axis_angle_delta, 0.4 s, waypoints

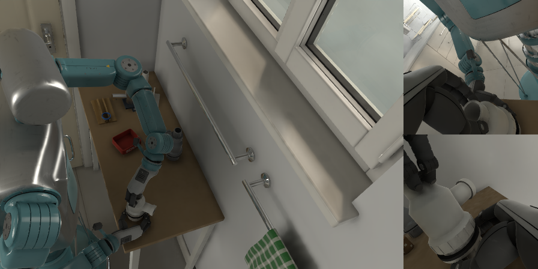R 338 -59 780, 36 88 -31, 93 -38 0, 51, tips 15 13 124, 21 79 125, 4 80 126. L 335 -51 900, 0 1 -100, 67 74 0, 31, tips 15 -22 124, 21 -68 125, 4 -69 125. Base. Camera 184 -605 1949, 34 56 -76, 93 -31 19

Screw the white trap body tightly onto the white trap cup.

right position: 0.0 0.0 0.0; rotation: 0.07 -0.51 0.86 0.1; gripper: 3.7; thumb: 0.2 4.1 -1.2; index: -0.1 -2.7 -0.6; middle: 0.0 -1.5 -0.3
left position: 0.1 0.1 0.0; rotation: 0.00 0.00 -1.00 50.0; gripper: 1.6; thumb: -0.1 -1.8 -0.4; index: 0.0 0.7 -0.2; middle: 0.0 1.1 -0.4
